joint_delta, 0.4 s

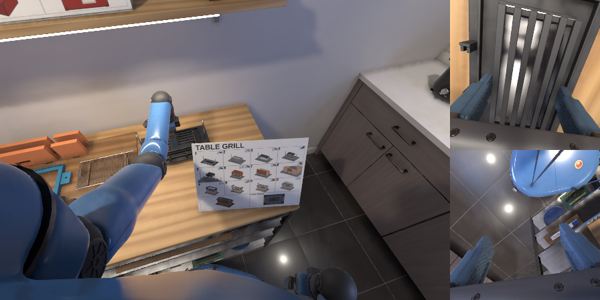R joints -1 -44 143 0 -99 1, 175 -213 930, 0 0 -100, 0 100 0, 94. L joints 18 42 52 0 -94 -78, 639 402 940, 0 0 -100, 86 51 0, 88. Torso joints 763. Base. Camera 102 18 1679, 57 14 -81, 24 -97 0

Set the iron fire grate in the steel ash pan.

R503499500500501497500 L501501490503508499490 B500500500
